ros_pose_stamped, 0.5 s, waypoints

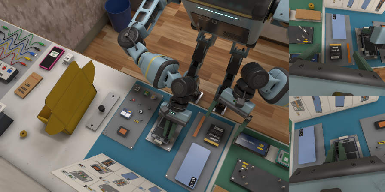R 634 23 905, 64 1 -77, 1 -100 0, 11. L 523 189 960, 62 -14 -77, -22 -98 0, 110. Base. Camera 927 204 1836, -37 -33 -87, -50 86 -11
right_pose: {position: {x: 0.6345, y: 0.0229, z: 0.9051}, orientation: {x: -0.940, y: -0.003, z: -0.341, w: 0.002}}
right_gripper: {position: 0.0115}
left_pose: {position: {x: 0.5226, y: 0.1892, z: 0.9601}, orientation: {x: 0.934, y: -0.104, z: 0.339, w: 0.039}}
left_gripper: {position: 0.1100}
base: {forward: 0.0000, left: 0.0000, turn_left: 0.000}

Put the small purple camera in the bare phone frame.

right_pose: {position: {x: 0.6345, y: 0.0227, z: 0.8996}, orientation: {x: -0.940, y: -0.003, z: -0.341, w: 0.002}}
right_gripper: {position: 0.0104}
left_pose: {position: {x: 0.5226, y: 0.1890, z: 0.9601}, orientation: {x: 0.934, y: -0.104, z: 0.339, w: 0.039}}
base: {forward: 0.0000, left: 0.0002, turn_left: 0.000}
